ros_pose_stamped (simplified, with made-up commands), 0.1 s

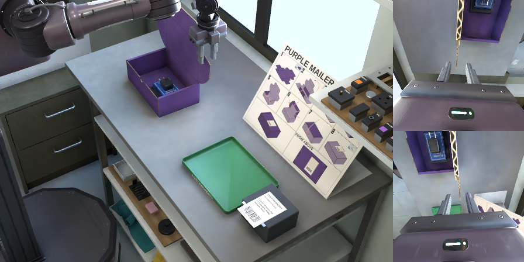R 603 -169 227, 0 0 -100, 100 -3 0, 35. L 614 172 226, 0 0 -100, -100 4 0, 35. Base. Camera -205 -1352 1282, 39 60 -69, 84 -54 1
right_pose: {position: {x: 0.6025, y: -0.1692, z: 0.2266}, orientation: {x: -0.719, y: -0.695, z: 0.002, w: 0.001}}
right_gripper: {position: 0.0350}
left_pose: {position: {x: 0.6145, y: 0.1719, z: 0.2261}, orientation: {x: 0.693, y: -0.721, z: 0.000, w: 0.000}}
left_gripper: {position: 0.0355}
base: {forward: 0.0000, left: 0.0000, turn_left: 0.000}

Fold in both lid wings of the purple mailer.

right_pose: {position: {x: 0.6047, y: -0.1691, z: 0.2054}, orientation: {x: -0.719, y: -0.695, z: 0.001, w: 0.001}}
right_gripper: {position: 0.0000}
left_pose: {position: {x: 0.6159, y: 0.1722, z: 0.2050}, orientation: {x: 0.693, y: -0.721, z: 0.000, w: -0.002}}
left_gripper: {position: 0.0005}
base: {forward: -0.0001, left: -0.0001, turn_left: 0.000}
